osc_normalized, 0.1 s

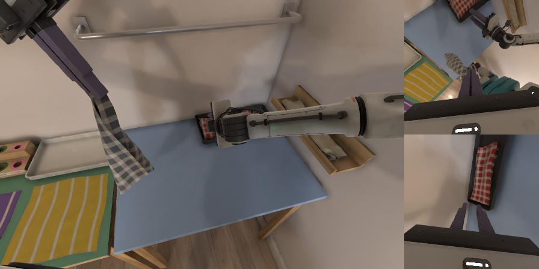R 616 39 147, 73 25 -64, -59 -24 -77, 30. L 398 243 401, -10 -44 -89, -12 -89 45, 2. Base. Head 8 48. Camera 148 11 593, 66 9 -74, 14 -99 0

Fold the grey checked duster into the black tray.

[0.000, 0.000, 0.000, 0.000, 0.000, 0.000, 0.53, 0.000, 0.000, 0.000, 0.000, 0.000, 0.000, 1.00, 0.000, 0.000, 0.000, 0.000, 0.000]
